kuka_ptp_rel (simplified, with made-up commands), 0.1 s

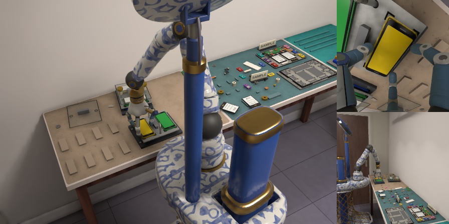R joints 22 26 43 129 -31 36 -38, 392 96 55, 0 0 -100, 13 99 0, 77, tips 0 -48 147, 39 23 146, -40 23 147. Torso joints 550. Base. Camera -598 571 1046, 65 -41 -64, -56 -83 -4

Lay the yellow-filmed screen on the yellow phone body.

PTP_REL {A1 -2.33, A2 -0.16, A3 -1.10, A4 -0.56, A5 -0.87, A6 1.53, A7 2.36}
GRIP(79.9)
SET_thumb({thumb_x 0.0, thumb_y 1.5, thumb_z 0.0})
